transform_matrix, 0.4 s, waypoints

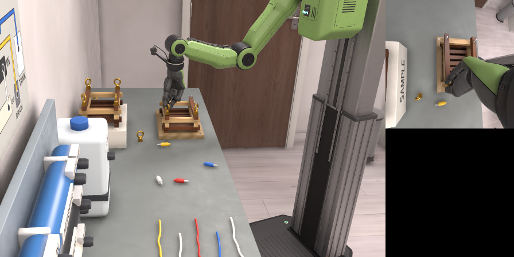R 590 -178 125, 48 35 -81, -63 -50 -59, 3, tips 14 39 124, 22 59 127, 4 54 126, -10 40 66. Base. Camera 1180 1281 784, -39 -81 -43, -91 42 5
matrix: 0.611 -0.632 0.476 0.590 -0.791 -0.502 0.349 -0.178 0.018 -0.590 -0.807 0.125; gripper: 0.003; thumb: 0.014 0.039 0.124; index: 0.022 0.059 0.127; middle: 0.004 0.054 0.126; ring: -0.010 0.040 0.066
base: 0.000 0.000 0.000

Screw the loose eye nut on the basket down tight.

matrix: 0.182 -0.785 0.592 0.587 -0.983 -0.141 0.115 -0.173 -0.006 -0.603 -0.798 0.122; thumb: 0.009 0.030 0.127; index: 0.021 0.051 0.125; middle: 0.004 0.047 0.123
base: 0.000 0.000 -0.001
